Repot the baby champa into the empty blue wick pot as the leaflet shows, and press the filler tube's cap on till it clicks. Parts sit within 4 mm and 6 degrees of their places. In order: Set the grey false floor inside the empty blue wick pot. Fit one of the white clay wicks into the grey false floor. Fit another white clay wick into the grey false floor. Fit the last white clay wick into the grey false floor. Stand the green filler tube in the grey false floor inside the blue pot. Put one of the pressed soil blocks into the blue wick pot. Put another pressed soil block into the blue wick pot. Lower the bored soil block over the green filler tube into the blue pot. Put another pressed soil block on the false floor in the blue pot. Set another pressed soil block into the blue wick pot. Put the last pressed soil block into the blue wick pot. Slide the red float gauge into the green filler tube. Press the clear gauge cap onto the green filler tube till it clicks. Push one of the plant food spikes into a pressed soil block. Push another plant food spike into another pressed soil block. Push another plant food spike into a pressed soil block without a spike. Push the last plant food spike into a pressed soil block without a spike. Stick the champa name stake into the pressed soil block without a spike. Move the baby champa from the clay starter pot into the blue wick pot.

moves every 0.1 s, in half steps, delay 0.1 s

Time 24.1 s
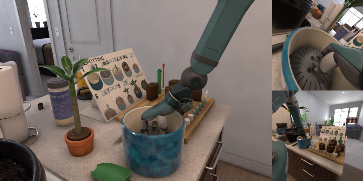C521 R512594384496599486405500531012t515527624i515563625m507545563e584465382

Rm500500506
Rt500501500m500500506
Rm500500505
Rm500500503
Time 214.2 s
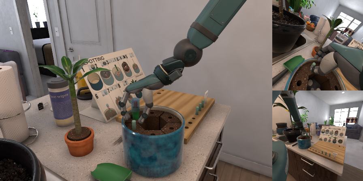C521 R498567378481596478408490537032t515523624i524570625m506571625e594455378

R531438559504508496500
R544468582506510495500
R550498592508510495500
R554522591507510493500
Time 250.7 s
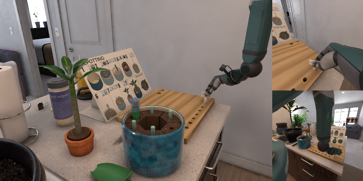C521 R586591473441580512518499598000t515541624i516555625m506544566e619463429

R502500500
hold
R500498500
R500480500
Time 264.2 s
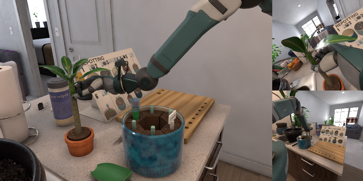C521 R450557398416528454452500588015t515530625i524559626m507559626e572485386

Rt501515496i498494498m499494497
Rt502518494i498492497m499492496
hold
Rt502517494i499491497m500491496
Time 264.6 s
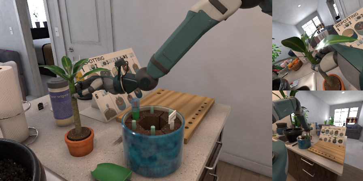C521 R450557398416528454452500588013t515532624i523559625m506559625e572485386

hold
Rm500491497
hold
R500496500
R500486500
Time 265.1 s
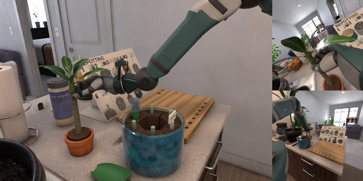C521 R450557398416528454452500588013t515531624i524559625m507559625e572485386

R500472500500500502500
R502464500
R502466500
R502478500
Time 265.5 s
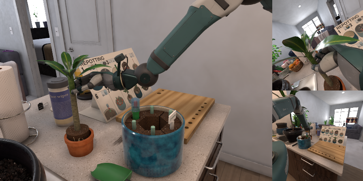C521 R450552398416527454452500588013t515531624i524559625m507559625e573482386

hold
hold
hold
R500484500
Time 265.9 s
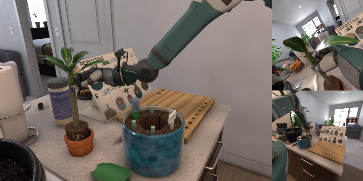C521 R450550398416527454452500588013t515531624i524559625m507559625e574480386

R500466500
R502446500
R506432499
R514418497
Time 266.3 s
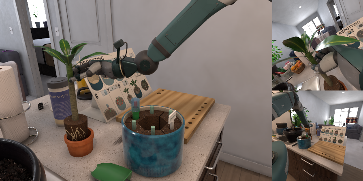C521 R450541398416527454452500588013t515531624i524559625m507559625e576476386

R526410496
R543412492
R557418489
R569432486
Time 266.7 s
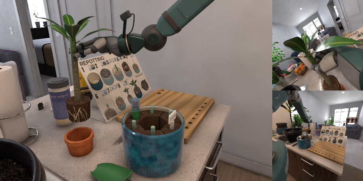C521 R457523396416527454452500588013t515531624i524559625m507559626e586463384

R579442483
R587452482
R591460482
R591466482
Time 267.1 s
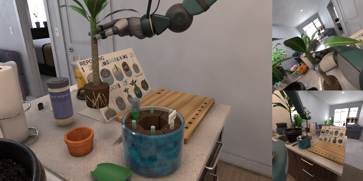C521 R475511393416527454452500588013t515531624i524559625m507559626e602449381

R591468480
R593470480
R595472481
R595482483
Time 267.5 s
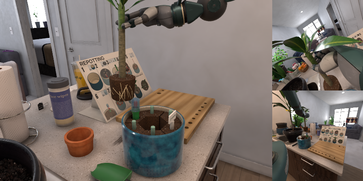C521 R495504390416527454452500588013t515531624i524559625m507559626e620440378

R593498484
R573532485
R547564490
R522578494
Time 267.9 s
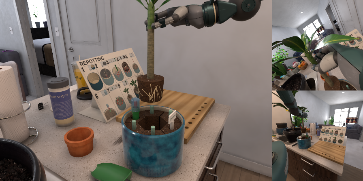C521 R513507387416527454452500588013t515531624i524559625m507559625e635436376

R506574495
R500556498
R500536498500500500500
R502518500
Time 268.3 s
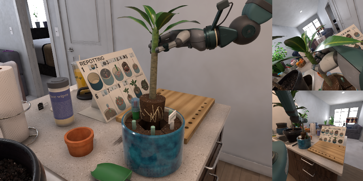C521 R514522386416527453452500588013t515531624i524559625m507559626e625438378

hold
R502500500
hold
R500500500
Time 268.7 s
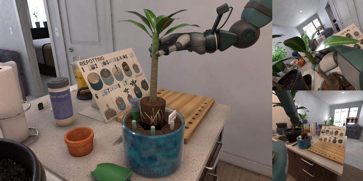C521 R515523386416527453452500587013t515531624i524559625m507559626e622439378

R500510500
R500520500
R500526498
R500530498
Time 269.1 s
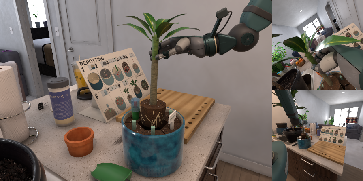C521 R514526386416527453452500587013t515531624i524559625m507559626e620440378

R500532500500500500500
R502534500
R502538500
R500540500
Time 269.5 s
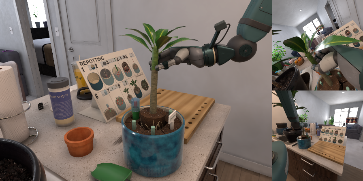C521 R514534386416527453451500587013t515531624i524559625m507559626e613443379

R500534500
R500524500
R502510500
R502502500
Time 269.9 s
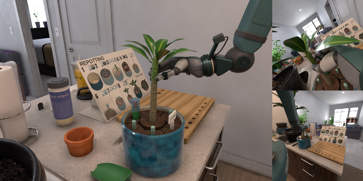C521 R514541386416527453451500587013t515531624i524559625m507559626e605447381

hold
hold
R502502502
R502506502
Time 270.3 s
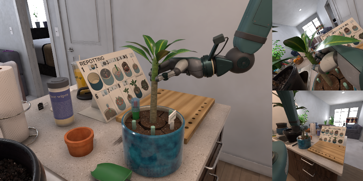C521 R514541386416527453451500587013t515531624i524559625m507559626e605447381

R502504502
hold
Rt503517495m499490495
hold
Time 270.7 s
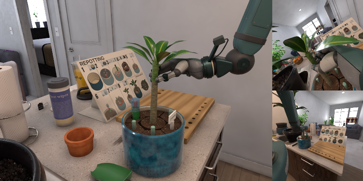C521 R515542386416527453452500587013t515531624i524559625m507559626e604448381

R500502500t502513497i499494498m499493497
Rt500505499i500498499m500498499
Rt500499500i500501500m500501500
Rt500497499i500503500m500504500
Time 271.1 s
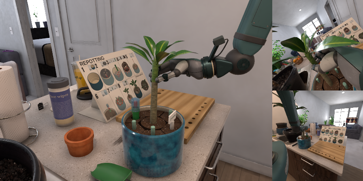C521 R515542386416527453452500587014t516530625i524559625m507559625e604448381

Rt500495499i500505500m500505500
Rt499484500i501514500m500519500
Rt500488500i500516500m500516500
Rt500493500i499511500m500510500
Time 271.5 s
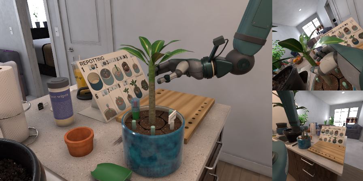C521 R515542386416527453452500587037t515520624i525570626m507572626e604448381

hold
hold
hold
hold
R515498509500502500500
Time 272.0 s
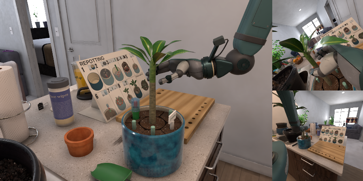C521 R515542386416527453452500587046t515516624i524577625m507578626e604448381

R530498519500506500500
R539500533500508500500
R540500545500512500500
R526500568500516500500
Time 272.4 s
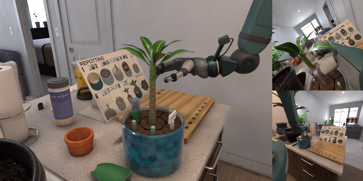C521 R520542390414527457455500589046t515516624i524577625m507578626e606447382

R512500587500520500500
R507500598500522500500
R511500599500522500500
R515498597500522500500
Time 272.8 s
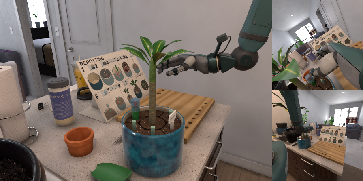C521 R524542408409527469468500595046t515516624i524577625m507578626e608447388

R516498591500520500500
R517500573500516500500
R513500551500512500500
R507498528
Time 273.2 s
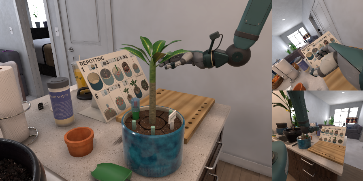C521 R527542426406527482481500598046t515516624i524577625m507578626e609447394

hold
R502500502
hold
hold
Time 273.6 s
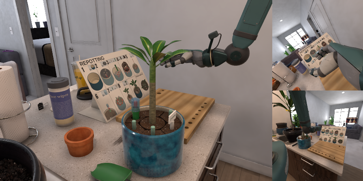C521 R528542430405527484484500599046t515516624i524577625m507578626e609447395

hold
hold
hold
hold
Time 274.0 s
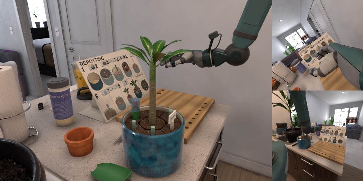C521 R528542430405527485484500599046t515516624i524577625m507578626e609447395

hold
hold
hold
hold
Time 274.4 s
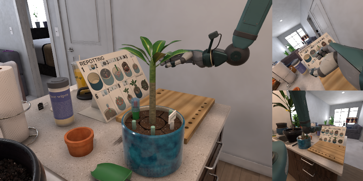C521 R528542430405527485484500599046t515516624i524577625m507578626e609447395

done
